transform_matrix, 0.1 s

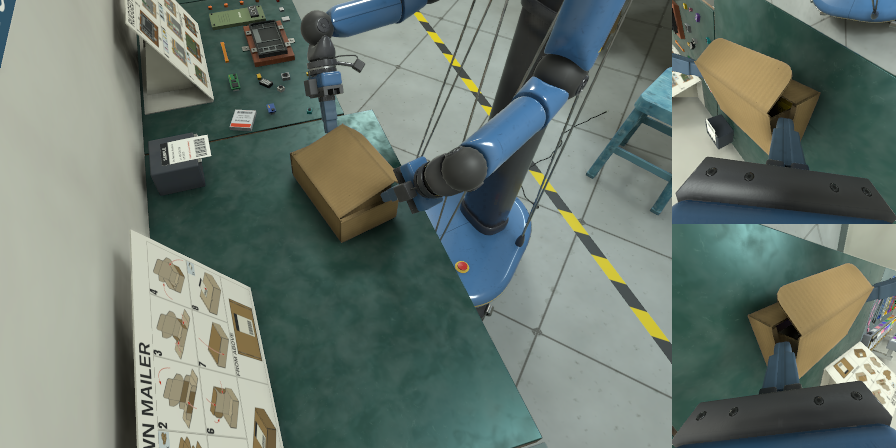R 465 -58 99, 18 61 -77, -3 79 61, 0. L 455 190 99, 23 -59 -77, -4 79 -61, 0. Base. Camera 855 728 870, -27 -54 -80, -88 47 -2
right matrix: -0.983 -0.035 0.181 0.465 0.084 0.789 0.608 -0.058 -0.164 0.613 -0.773 0.099; gripper: 0.000
left matrix: -0.971 -0.036 0.234 0.455 -0.172 0.788 -0.591 0.190 -0.163 -0.615 -0.772 0.099; gripper: 0.000
base: 0.000 0.000 0.000

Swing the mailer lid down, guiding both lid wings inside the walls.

right matrix: -0.983 -0.035 0.181 0.464 0.084 0.789 0.608 -0.074 -0.164 0.613 -0.773 0.105
left matrix: -0.974 -0.033 0.225 0.456 -0.162 0.792 -0.588 0.205 -0.159 -0.609 -0.777 0.103
